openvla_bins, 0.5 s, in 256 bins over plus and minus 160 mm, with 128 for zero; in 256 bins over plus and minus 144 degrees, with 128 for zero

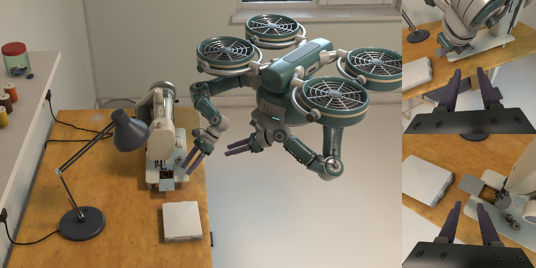R -57 138 2004, -57 79 20, -47 -52 72, 34. L 112 64 1999, -83 29 48, 26 -57 78, 34. Camera 1396, 0 -81 -59

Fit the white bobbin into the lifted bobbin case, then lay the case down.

136 86 173 128 114 119 108 128 128 128 128 128 128 109
